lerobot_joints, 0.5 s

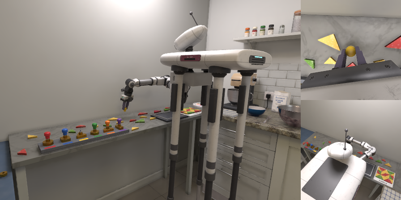R joints 36 102 -86 120 -92 81 -111, 673 190 954, 25 8 -97, 28 -96 0, 28. Torso joints 623. Base. Camera -644 982 1320, 76 -62 -19, -63 -78 2
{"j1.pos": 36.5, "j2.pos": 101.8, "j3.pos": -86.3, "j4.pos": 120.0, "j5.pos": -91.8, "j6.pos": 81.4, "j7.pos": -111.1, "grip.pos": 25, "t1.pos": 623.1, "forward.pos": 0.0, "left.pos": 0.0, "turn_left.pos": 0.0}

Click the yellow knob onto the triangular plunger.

{"j1.pos": 19.5, "j2.pos": 103.8, "j3.pos": -85.8, "j4.pos": 118.1, "j5.pos": -90.1, "j6.pos": 82.0, "j7.pos": -107.5, "grip.pos": 0, "t1.pos": 623.1, "forward.pos": 0.0, "left.pos": 0.0, "turn_left.pos": 0.0}
